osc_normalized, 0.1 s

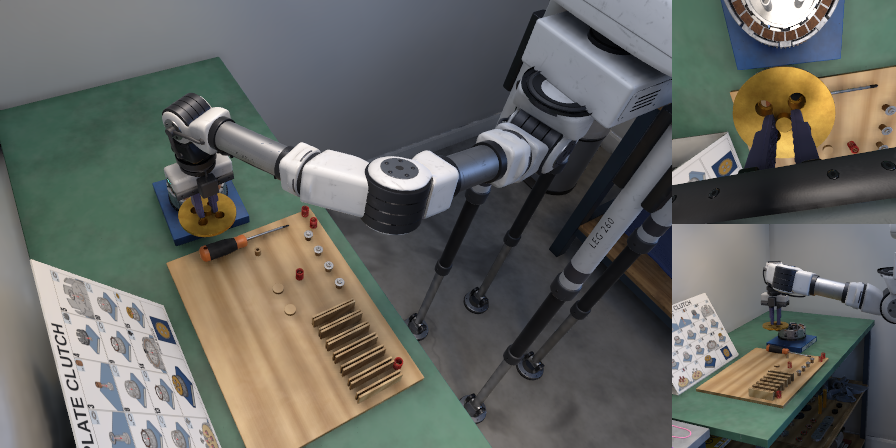R 786 -258 145, 0 0 -100, -100 -8 0, 17. Base. Camera 932 410 933, -35 -52 -78, -87 49 7

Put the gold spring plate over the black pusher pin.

[-0.016, -0.132, 0.023, 0.012, 0.005, -0.041, 1.00, 0.000, 0.000, 0.000]
